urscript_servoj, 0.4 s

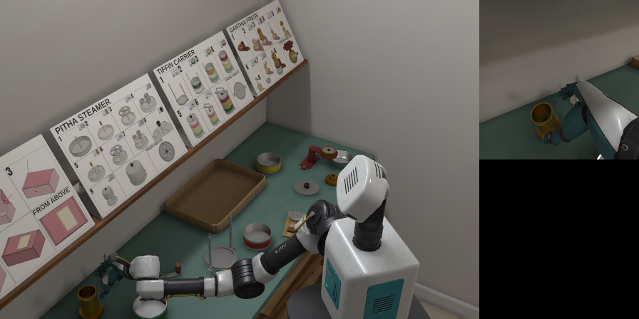R joints 36 13 61 -27 -56 106, 669 -441 123, 68 3 -73, 5 -100 0, 82, tips 15 -2 125, 24 95 125, 6 95 125, -10 40 66, -21 39 59. Torso joints 369. Base. Camera 553 858 1457, -21 -79 -57, -97 26 0
servoj([0.6368, 0.2237, 1.0686, -0.4797, -0.9788, 1.8500])
rq_move(36)
set_thumb([0.015, -0.002, 0.125])
set_index([0.024, 0.095, 0.125])
set_middle([0.006, 0.095, 0.125])
set_ring([-0.010, 0.040, 0.066])
set_little([-0.021, 0.039, 0.059])
set_torso([0.369])
set_base([0.000, 0.000, 0.0000])

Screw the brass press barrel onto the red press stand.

servoj([0.6760, 0.2121, 0.9627, -0.5173, -0.9180, 1.8897])
rq_move(49)
set_thumb([0.015, 0.003, 0.125])
set_index([0.024, 0.092, 0.126])
set_middle([0.006, 0.092, 0.125])
set_ring([-0.010, 0.040, 0.065])
set_base([0.000, 0.000, 0.0002])
